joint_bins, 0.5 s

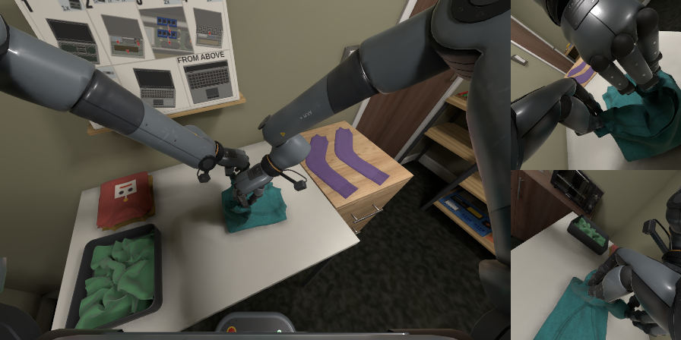R joints 123 31 -135 99 -150 -33 -116, 438 25 138, -1 11 -99, -26 96 11, 0, tips 16 37 124, 24 51 125, 6 52 126, -13 47 121. L joints 119 45 -138 114 121 5 -19, 547 58 131, 14 1 -99, -32 95 -3, 1, tips 15 -34 124, 24 -52 125, 6 -51 126, -13 -48 121. Torso joints 737. Base. Head 0 49. Camera 129 0 639, 66 0 -75, 0 -100 0

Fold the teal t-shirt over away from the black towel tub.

114 131 119 121 119 126 119 0 128 128 128 128 128 128 128 128 128 128 128 128 105 108 145 102 125 121 138 0 128 128 128 128 128 128 128 128 128 128 128 128 128 128 128 128 128 128
